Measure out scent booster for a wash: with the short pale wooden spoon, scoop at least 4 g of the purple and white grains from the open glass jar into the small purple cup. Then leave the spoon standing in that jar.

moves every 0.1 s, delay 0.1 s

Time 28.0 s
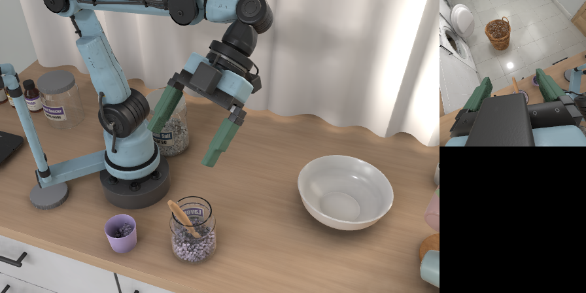C541 R485612375449569449421487560094

hold
hold
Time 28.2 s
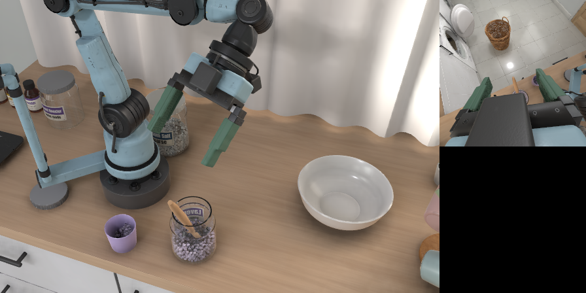C541 R485612375449569449421487560094

hold
hold
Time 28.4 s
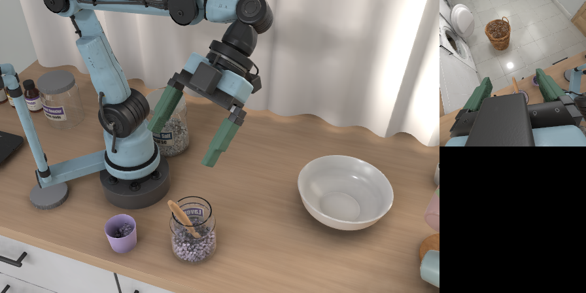C541 R485612375449569449421487560094

hold
hold
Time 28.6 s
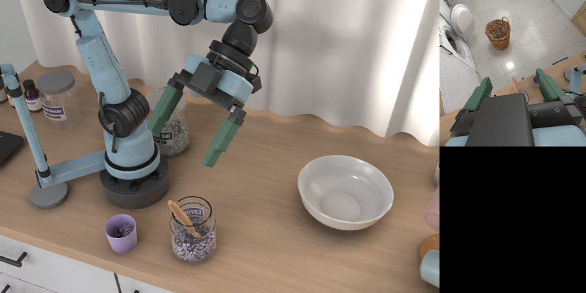C541 R485612375449569449421487560094

hold
hold
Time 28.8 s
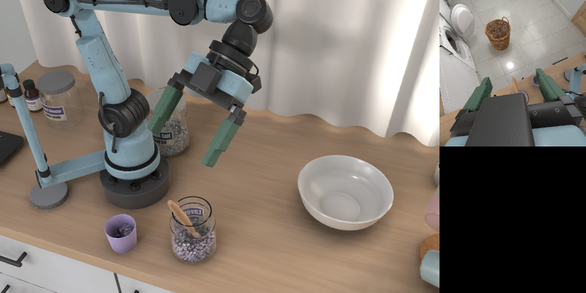C541 R485612375449569449421487560094

done
